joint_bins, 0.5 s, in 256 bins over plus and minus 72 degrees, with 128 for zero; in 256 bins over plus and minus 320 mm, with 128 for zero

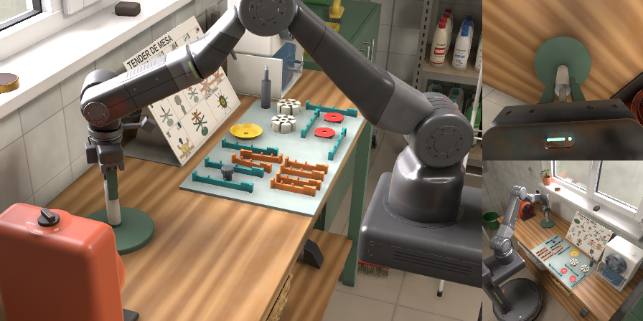R joints -25 59 55 0 65 165, 683 215 111, 0 0 -100, -64 77 0, 27. Torso joints 537. Base. Camera 2 1255 859, 31 -82 -49, -94 -35 1

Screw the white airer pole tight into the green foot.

128 128 127 128 129 129 106 128 128 128 128
